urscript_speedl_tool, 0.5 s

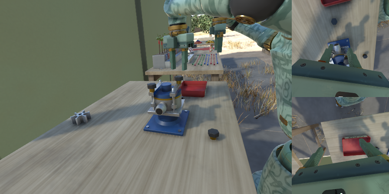R 380 96 857, 0 100 0, -29 0 -96, 110. L 120 121 614, 0 100 1, 66 0 -75, 44. Base. Camera 309, -4 36 93, 99 11 0

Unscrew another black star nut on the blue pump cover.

speedl(in_tool([0.000, 0.000, 0.000, 0.00, 0.00, 0.00]), a=5) # right
rq_move(0) # right
speedl(in_tool([-0.097, 0.083, -0.012, 0.00, -0.01, 1.18]), a=5) # left
rq_move(154) # left
set_base([0.000, 0.000, 0.000])
